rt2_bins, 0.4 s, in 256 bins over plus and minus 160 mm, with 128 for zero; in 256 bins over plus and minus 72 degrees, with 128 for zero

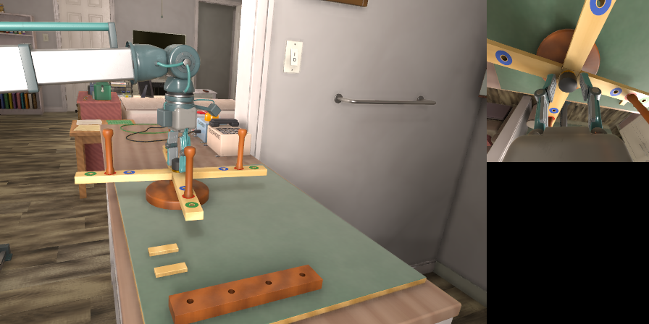R 800 57 98, 0 0 -100, 29 -96 0, 43. Camera 623 -685 353, 40 86 -31, 91 -40 7

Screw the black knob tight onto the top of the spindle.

0 125 128 162 128 128 128 141
